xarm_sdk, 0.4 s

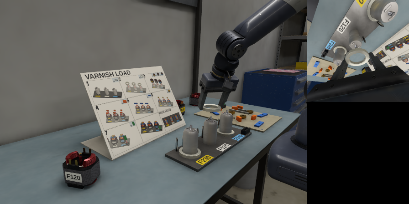R 368 144 140, 36 -22 -91, 52 85 0, 68. Base. Camera 4 785 331, 69 -68 -25, -70 -72 0
arm.set_servo_cartesian([368.2, 143.7, 140.4, -180.0, 24.7, 148.4])
arm.set_gripper_position(524)
base.move(0.0, 0.0, 0.0)

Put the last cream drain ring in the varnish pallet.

arm.set_servo_cartesian([357.8, 152.5, 131.7, -179.8, 24.1, 150.0])
arm.set_gripper_position(426)
base.move(0.0, -0.2, 0.0)
